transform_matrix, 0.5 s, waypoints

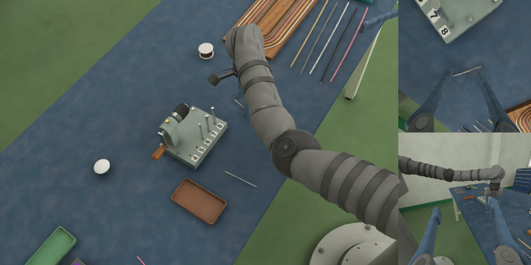R 355 -243 231, 33 94 -7, 94 -32 9, 124. L 639 -32 33, 1 0 -100, 72 -69 0, 61. Camera 280 534 918, 40 -38 -83, -81 -57 -12
right matrix: -0.065 0.941 0.331 0.355 0.096 -0.324 0.941 -0.243 0.993 0.093 -0.070 0.231; gripper: 0.124
left matrix: 0.690 0.724 0.006 0.639 0.724 -0.690 0.001 -0.032 0.005 0.003 -1.000 0.033; gripper: 0.061

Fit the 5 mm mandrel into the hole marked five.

right matrix: -0.064 0.941 0.332 0.355 0.097 -0.325 0.941 -0.243 0.993 0.093 -0.070 0.231
left matrix: 0.957 0.122 0.265 0.670 0.144 -0.987 -0.067 -0.041 0.254 0.103 -0.962 0.063; gripper: 0.021
